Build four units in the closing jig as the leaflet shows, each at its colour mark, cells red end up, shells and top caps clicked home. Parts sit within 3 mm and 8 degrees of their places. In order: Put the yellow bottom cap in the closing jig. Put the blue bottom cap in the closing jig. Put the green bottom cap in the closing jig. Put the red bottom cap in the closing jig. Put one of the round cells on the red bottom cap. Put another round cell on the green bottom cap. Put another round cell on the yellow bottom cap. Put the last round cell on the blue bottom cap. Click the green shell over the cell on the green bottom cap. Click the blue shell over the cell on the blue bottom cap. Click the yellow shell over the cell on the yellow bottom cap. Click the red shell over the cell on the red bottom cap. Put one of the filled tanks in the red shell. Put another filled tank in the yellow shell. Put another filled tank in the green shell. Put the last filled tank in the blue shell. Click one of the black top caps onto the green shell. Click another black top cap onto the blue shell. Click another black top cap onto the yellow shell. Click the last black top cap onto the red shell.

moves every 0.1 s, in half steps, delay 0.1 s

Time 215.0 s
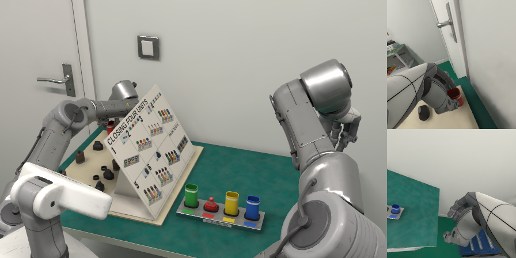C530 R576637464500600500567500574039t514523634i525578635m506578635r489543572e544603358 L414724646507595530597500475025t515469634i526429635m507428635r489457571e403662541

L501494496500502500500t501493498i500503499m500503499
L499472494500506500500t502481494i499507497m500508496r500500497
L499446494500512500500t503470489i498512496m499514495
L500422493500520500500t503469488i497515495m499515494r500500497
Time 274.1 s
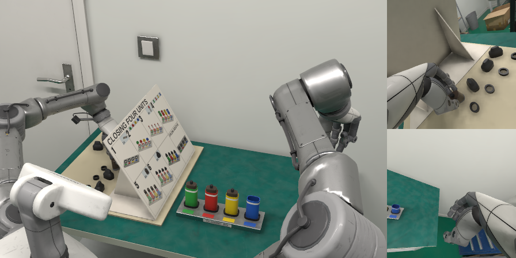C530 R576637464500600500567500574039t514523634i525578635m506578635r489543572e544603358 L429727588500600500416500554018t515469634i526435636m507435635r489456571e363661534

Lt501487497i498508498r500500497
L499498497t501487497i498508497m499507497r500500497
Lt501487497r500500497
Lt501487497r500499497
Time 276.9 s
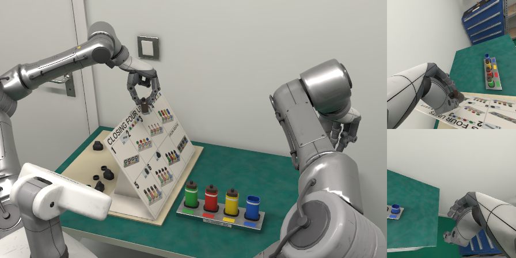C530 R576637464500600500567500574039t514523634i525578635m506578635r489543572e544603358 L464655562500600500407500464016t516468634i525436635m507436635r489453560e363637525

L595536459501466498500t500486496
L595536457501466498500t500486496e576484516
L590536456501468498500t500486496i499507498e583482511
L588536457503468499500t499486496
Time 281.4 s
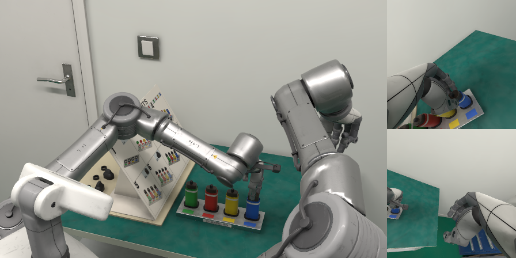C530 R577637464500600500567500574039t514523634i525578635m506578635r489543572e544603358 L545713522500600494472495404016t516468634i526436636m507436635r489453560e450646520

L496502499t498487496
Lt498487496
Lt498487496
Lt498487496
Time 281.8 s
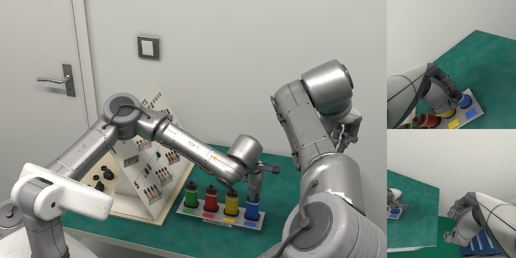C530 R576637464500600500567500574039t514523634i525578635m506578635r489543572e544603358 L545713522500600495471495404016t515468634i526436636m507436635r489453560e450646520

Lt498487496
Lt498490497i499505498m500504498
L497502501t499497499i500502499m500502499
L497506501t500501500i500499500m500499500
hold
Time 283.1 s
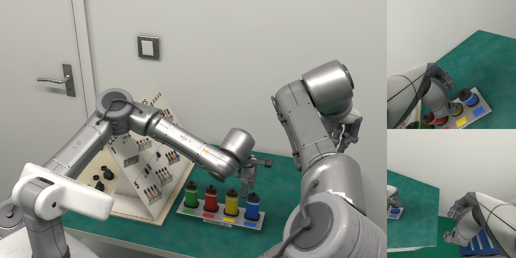C530 R577637464500600500567500574039t514523634i525578635m506578635r489543572e544603358 L538708525500600495471495404042t514479634i526422635m507420635r489456566e442643524

L419432533m500502500r500500503
L420434531499502502500
L420436531499504502500t500499500
L420438531501504503500e419474507
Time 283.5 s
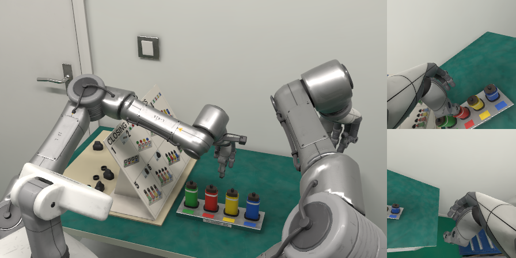C530 R576637464500600500567500574039t514523634i525578635m506578635r489543572e544603358 L521694532501600495470495405043t514479635i526420635m507420635r489456571e424635528

L420436531502506501500e418474502
L418436530500506500500
L417438532500508500500
L416442534501508503500
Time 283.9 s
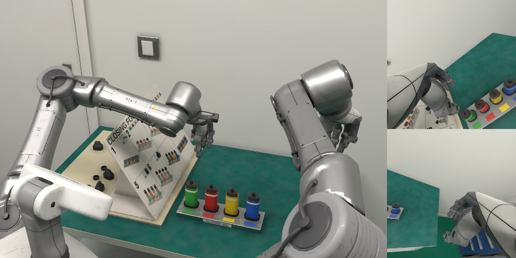C530 R576637464500600500567500574039t514523634i525578635m506578635r489543572e544603358 L504681539501600495466496406042t514478634i526420635m507420635r489456571e405630529

L416442534501508503500
L414444533500508500500
L413448532500508500500e419498485
L410452532502506501500
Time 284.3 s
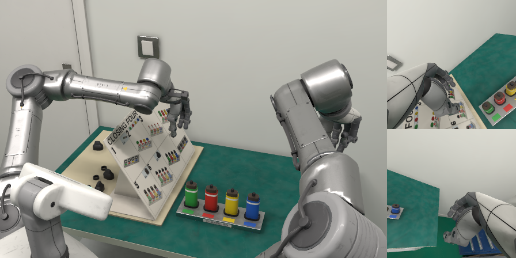C530 R576637464500600500567500574039t514523634i525578635m506578635r489543572e544603358 L485669547500600496460496408042t514478634i526420635m507420635r489456571e385630528

L410454532502506501500
L409462534502506501500
L406468534502506501500
L404478533502506501500
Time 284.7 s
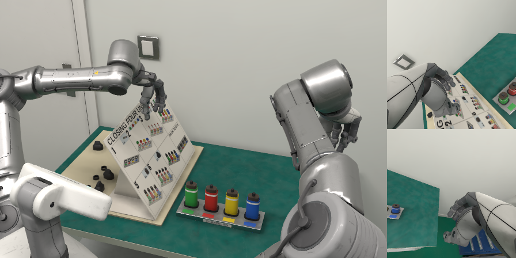C530 R576637464500600500567500574039t514523634i525578635m506578635r489543572e544603358 L466659554500600497455497411042t514478634i526420635m507420635r489456571e367632524

L403488532502506501500
L404502531500506500500
L406514532500504500500
L408530531502504501500
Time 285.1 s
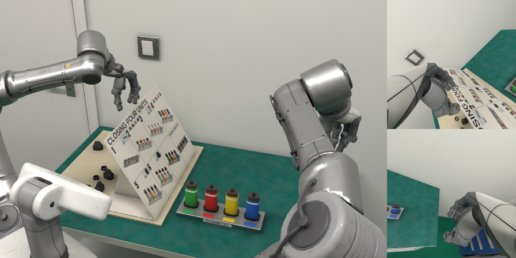C530 R576637464500600500567500574039t514523634i525578635m506578635r489543572e544603358 L444657562500600498451498413042t514478634i526420635m507420635r489456571e350638519

L412544529502504501500
L423558524
L432570520502502501500
L445582519502504501500
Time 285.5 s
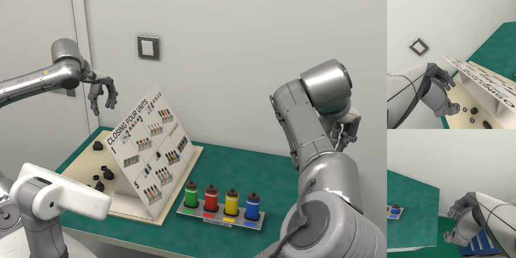C530 R576637464500600500567500574039t514523634i525578635m506578635r489543572e544603358 L425667569500600498449499414042t514478634i526420635m507421635r489456571e336646512

L459590516
L475596512501502498500
L492598509
L507600504
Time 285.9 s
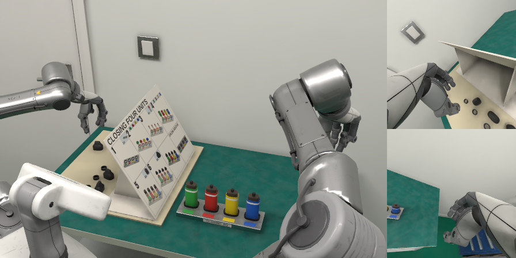C530 R576637464500600500567500574039t514523634i525578635m506578635r489543572e544603358 L416687574500600499447499415042t514478634i526420635m507421635r489456571e328650505

L521600501
L527594499
L530582498
L523562498
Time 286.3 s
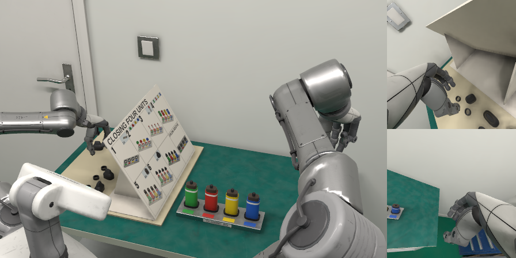C530 R576637464500600500567500574039t514523634i525578635m506578635r489543572e544603358 L419709575500600499446499416042t514478634i526420635m507421635r489456571e329651507

L514544497
L507522497
L505508496
hold
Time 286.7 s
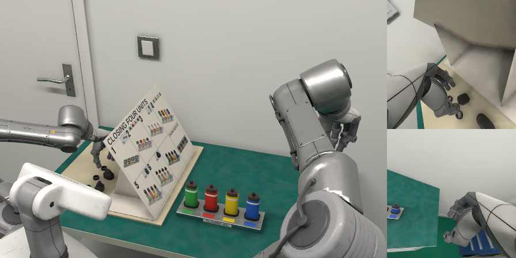C530 R576637465500600500567500574039t514523634i525578635m506578635r489543572e544603358 L422720575500600499446499416042t514478634i526420635m507421635r489456571e331652511

L501498498
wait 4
L501496496
L503496495
hold
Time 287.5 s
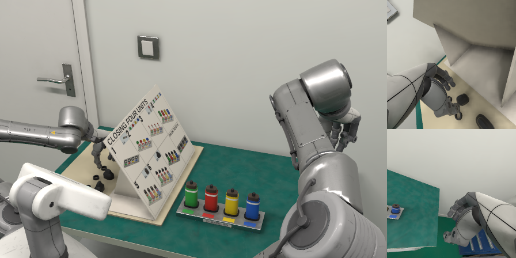C530 R576637464500600500567500574039t514523634i525578635m506578635r489543572e544603358 L423720575500600499446499416042t514478634i526420635m507421635r489456571e332652511

hold
hold
L499520497
L501542498502500501500
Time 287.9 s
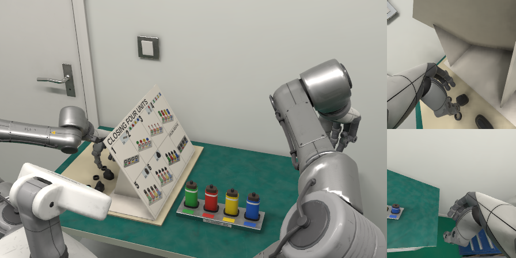C530 R576637464500600500567500574039t514523634i525578635m506578635r489543572e544603358 L423720575500600499446500416042t514478634i526420635m507421635r489456571e332652511

L503548499
L501542498
L501532498
L501522498
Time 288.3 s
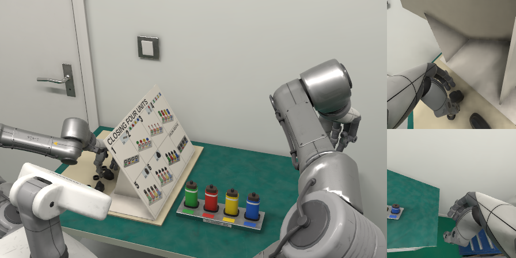C530 R576637465500600500567500574039t514523634i525578635m506578635r489543572e544603358 L423731575499600500446499416042t514478634i526420635m507421635r489456571e334654513

L499512497
hold
hold
hold
L501498498501498498500t501496500i500504500m500503500
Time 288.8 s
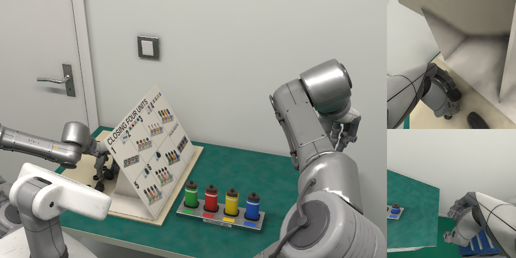C530 R576637464500600500567500574039t514523634i525578635m506578635r489543572e544603358 L423733575500600500446500416042t514478634i526420635m507421635r489456571e334655514

Lt501494500i500505500m500504500
Li500505500m500504500
Lt501495500i500505500m500504500
Lt501495500i500505500m500504500
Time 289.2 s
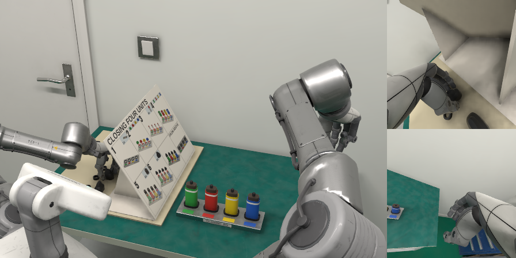C530 R576637464500600500567500574039t514523634i525578635m506578635r489543572e544603358 L424733575500600500447500415032t515473634i526425635m507425635r489456571e334655514

Lt501495500i500505500m500504500
L501498498t501495500i500505500m500504500
Lt500500499i500501500m500504500
Lt500498499i499502499m501500500
Lt501487496i499506498m500504498r500500499
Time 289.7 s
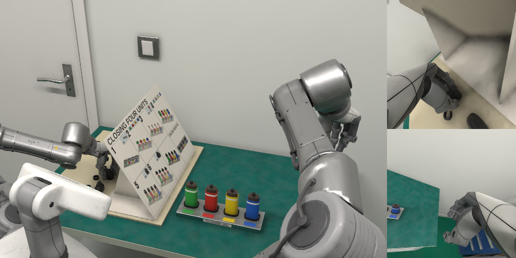C530 R576637464500600500567500574039t514523634i525578635m506578635r489543572e544603358 L424733575500600500447500415024t515470635i526430636m507429635r489456571e334655514

L499494497t503476493i498511497m500508496r500500497
L501474506t503470490i498514496m499512495
L502448518502502501500t503472490i498515495m499512495r500500497
L501426532502504501500t503473490r500500497
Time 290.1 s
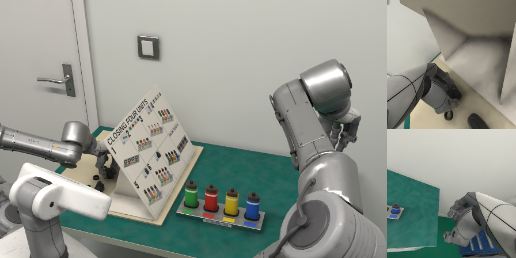C530 R576637464500600500567500574039t514523634i525578635m506578635r489543572e544603358 L424731576500600500447500415021t516467634i526430636m507430635r489456569e334654514

L502412542500506500500t502474490r500500497
L504404545500510500500t502473490r500500497
L504400545500514500500t502473490r500499497
L507400545502516501500t502474490r500499497
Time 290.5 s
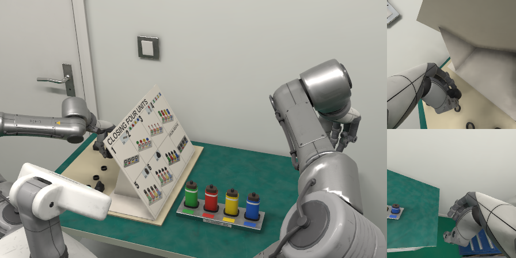C530 R576637464500600500567500574039t514523634i525578635m506578635r489543572e544603358 L424714585501600500443501418021t516467634i526430635m506430635r489456565e335652514

L510398543502518501500t502473490r500499497
L513398539502518501500t502473490
L519396534500516500500t502474490r500499498e547476526
L525396528500516500500t502474490r499498499
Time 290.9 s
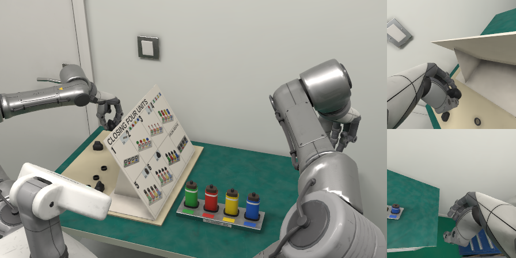C530 R576637464500600500567500574039t514523634i525578635m506578635r489543572e544603358 L426692595501600501432501426021t516467634i526430635m506430635r489455561e341650518

L531396518502514501500t502474490
L544400502502512501500t502474490
L556406487502508501500t502474490
L568422468502504501500t502474490
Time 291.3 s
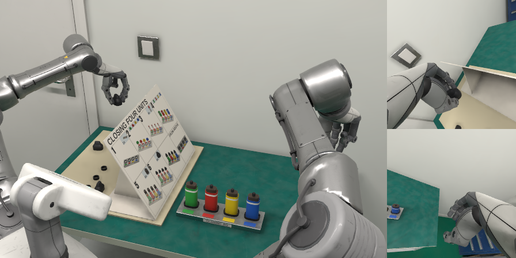C530 R576637465500600500567500574039t514523634i525578635m506578635r489543572e544603358 L433670599501600500425501434021t516467634i526430635m506430635r488453560e353644524

L577438452502502501500t502474490
L580456440500498500500t502474490e541474507
L581470431500494500500t502474490e534474503
L580486425500490500500t502474490e531480504
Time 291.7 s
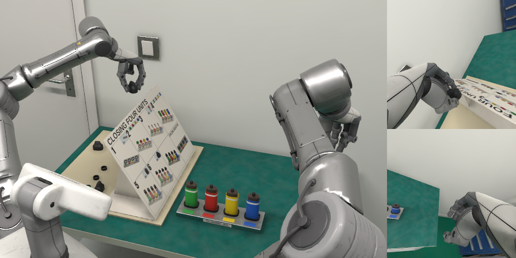C530 R576637464500600500567500574039t514523634i525578635m506578635r489543572e544603358 L450656590500600500424500435021t516467634i526430635m506430635r488453560e363638526

L576502423500486500500t502474490e533484505
L575516422500484500500t502474490
L572524423500480500500t501474490
L569538423498478499500t501474490
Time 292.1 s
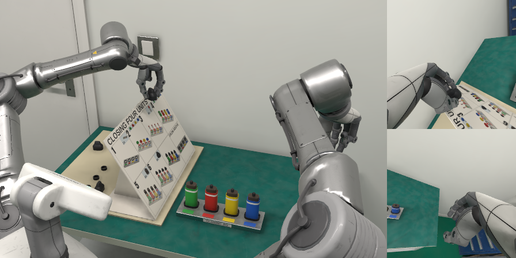C530 R576637464500600500567500574039t514523634i525578635m506578635r489543572e544603358 L467656574500600501431501428021t516467634i526430635m506430635r488453560e369634527

L566548424498476499500t501474490
L560556427498474499500t501474490e551492509
L556562429500474500500t501474490e557492508
L551568433500476500500t501474490e562498511
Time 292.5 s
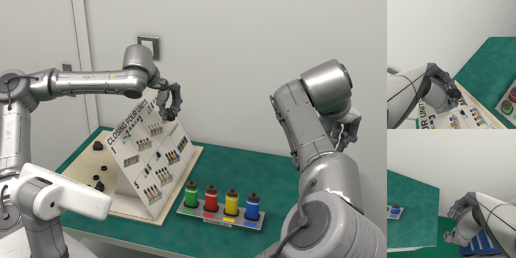C530 R576637464500600500567500574039t514523634i525578635m506578635r489543572e544603358 L481667557500600500445500416021t516467634i526430635m506430635r488453560e378633529

L549572436498476499500t501474490e568504513
L545578441498478499500t501474490e571508512
L540582445500482500500t501474490
L531582456500486500500t501474490
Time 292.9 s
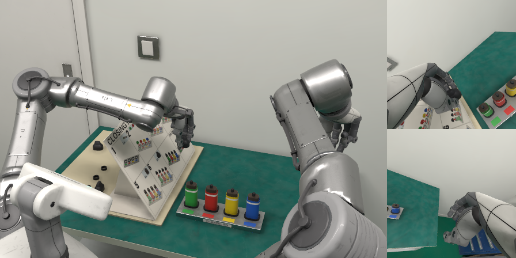C530 R576637464500600500567500574039t514523634i525578635m506578635r489543572e544603358 L492683544500600500461500408021t516467634i526430635m506430635r488453560e392633531

L523582468500488500500t501474490
L512568482t501474491
L503548492498498499500t501474491
L498526496t501474490
